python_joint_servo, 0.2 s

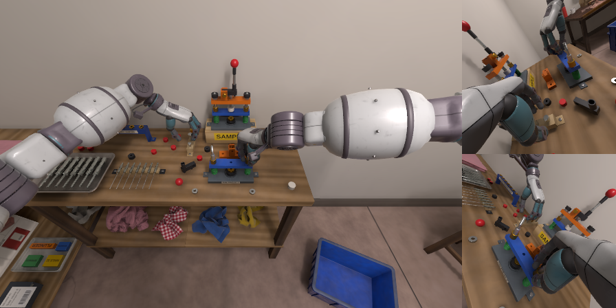R joints 118 45 -112 117 -138 47 -116, 694 -64 99, 7 0 -100, 86 50 6, 12, tips 21 40 153, 34 71 154, 9 76 154. L joints 89 38 -61 70 100 -69 -61, 843 188 78, 2 -6 -100, -17 98 -6, 40, tips 21 -27 153, 34 -88 154, 9 -88 154. Torso joints 444. Base. Head 0 46. Camera 214 0 620, 69 0 -72, 0 -100 0
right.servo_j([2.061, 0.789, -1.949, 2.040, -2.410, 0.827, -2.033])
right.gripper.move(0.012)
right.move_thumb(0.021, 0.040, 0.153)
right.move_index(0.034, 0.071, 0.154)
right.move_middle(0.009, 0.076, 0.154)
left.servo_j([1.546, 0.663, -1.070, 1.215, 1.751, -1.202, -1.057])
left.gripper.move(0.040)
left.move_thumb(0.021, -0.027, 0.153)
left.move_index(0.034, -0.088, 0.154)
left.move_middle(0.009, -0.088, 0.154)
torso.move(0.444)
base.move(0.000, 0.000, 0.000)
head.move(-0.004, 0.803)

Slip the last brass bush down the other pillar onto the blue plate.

right.servo_j([2.062, 0.789, -1.949, 2.040, -2.411, 0.827, -2.033])
right.gripper.move(0.000)
right.move_thumb(0.022, 0.050, 0.151)
right.move_index(0.033, 0.067, 0.153)
right.move_middle(0.009, 0.070, 0.152)
left.gripper.move(0.041)
left.move_thumb(0.022, -0.027, 0.153)
left.move_index(0.034, -0.087, 0.154)
